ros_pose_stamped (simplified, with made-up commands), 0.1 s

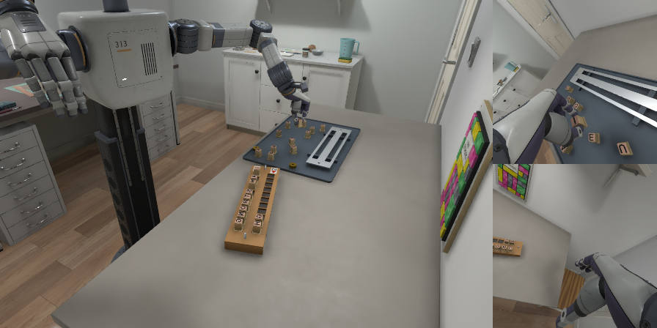R 469 -328 1261, 0 0 -100, 100 0 0, 96, tips 15 -12 123, 21 106 124, 4 106 125, -13 107 122, -28 104 102. L 420 485 970, 0 0 -100, -16 -99 0, 5, tips 15 -32 124, 16 -60 125, 7 -44 63, -11 -43 56, -22 -42 51. Base. Camera 1046 -487 1434, -59 63 -50, 73 69 1
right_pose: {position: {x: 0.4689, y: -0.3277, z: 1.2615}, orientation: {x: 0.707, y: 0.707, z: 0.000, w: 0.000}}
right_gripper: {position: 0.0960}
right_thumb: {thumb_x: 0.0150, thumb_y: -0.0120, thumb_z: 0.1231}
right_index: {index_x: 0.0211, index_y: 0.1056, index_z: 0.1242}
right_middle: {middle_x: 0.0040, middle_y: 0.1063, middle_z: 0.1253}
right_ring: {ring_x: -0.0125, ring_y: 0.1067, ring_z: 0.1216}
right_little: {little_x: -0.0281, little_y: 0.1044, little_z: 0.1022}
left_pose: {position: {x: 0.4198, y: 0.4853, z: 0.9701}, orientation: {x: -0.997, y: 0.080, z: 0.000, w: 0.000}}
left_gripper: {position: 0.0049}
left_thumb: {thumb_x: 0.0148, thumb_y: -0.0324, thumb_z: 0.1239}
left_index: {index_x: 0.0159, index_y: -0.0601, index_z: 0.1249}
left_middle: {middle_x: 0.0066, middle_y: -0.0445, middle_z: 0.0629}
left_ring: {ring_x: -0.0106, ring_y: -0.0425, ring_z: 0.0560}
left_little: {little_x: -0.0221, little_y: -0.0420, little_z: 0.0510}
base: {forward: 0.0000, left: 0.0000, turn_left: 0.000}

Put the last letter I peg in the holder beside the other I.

right_pose: {position: {x: 0.4693, y: -0.3279, z: 1.2614}, orientation: {x: 0.707, y: 0.707, z: 0.000, w: 0.000}}
left_pose: {position: {x: 0.4400, y: 0.4266, z: 0.9698}, orientation: {x: -0.986, y: 0.165, z: 0.000, w: 0.001}}
left_gripper: {position: 0.0000}
left_thumb: {thumb_x: 0.0171, thumb_y: -0.0482, thumb_z: 0.1184}
left_index: {index_x: 0.0184, index_y: -0.0443, index_z: 0.1190}
left_middle: {middle_x: 0.0066, middle_y: -0.0446, middle_z: 0.0629}
left_ring: {ring_x: -0.0108, ring_y: -0.0428, ring_z: 0.0557}
left_little: {little_x: -0.0216, little_y: -0.0419, little_z: 0.0509}
base: {forward: 0.0000, left: -0.0001, turn_left: 0.000}
